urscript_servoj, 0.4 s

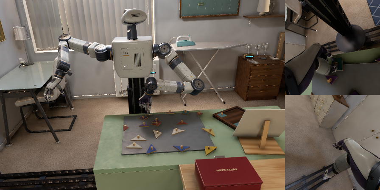R joints 66 119 -84 135 -130 55 -106, 320 -519 1021, 0 0 -100, 77 -64 0, 96, tips 15 -12 123, 21 106 124, 4 106 125, -13 107 122, -28 104 102. L joints 32 41 -64 134 66 -91 -74, 275 100 884, 32 2 -95, 82 49 29, 7, tips 15 -32 124, 16 -63 125, 6 -43 74, -10 -40 66, -21 -39 59. Torso joints 756. Base. Camera 1745 164 1684, -91 -6 -42, -4 100 -4
servoj([1.1599, 2.0855, -1.4678, 2.3544, -2.2663, 0.9605, -1.8548]) # right
rq_move(0) # right
set_thumb([0.015, -0.012, 0.123]) # right
set_index([0.021, 0.106, 0.124]) # right
set_middle([0.004, 0.106, 0.125]) # right
set_ring([-0.013, 0.107, 0.122]) # right
set_little([-0.028, 0.104, 0.102]) # right
servoj([0.5657, 0.7186, -1.1179, 2.3341, 1.1443, -1.5943, -1.2856]) # left
rq_move(237) # left
set_thumb([0.015, -0.032, 0.124]) # left
set_index([0.016, -0.063, 0.125]) # left
set_middle([0.006, -0.043, 0.074]) # left
set_ring([-0.010, -0.040, 0.066]) # left
set_little([-0.021, -0.039, 0.059]) # left
set_torso([0.756])
set_base([0.000, 0.000, 0.0000])

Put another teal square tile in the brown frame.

servoj([0.5601, 0.7195, -1.1221, 2.3252, 1.1359, -1.5854, -1.2954]) # left
rq_move(255) # left
set_thumb([0.015, -0.038, 0.124]) # left
set_index([0.016, -0.058, 0.125]) # left
set_middle([0.006, -0.044, 0.074]) # left
set_ring([-0.009, -0.040, 0.066]) # left
set_little([-0.021, -0.039, 0.060]) # left
set_base([0.000, 0.000, 0.0003])
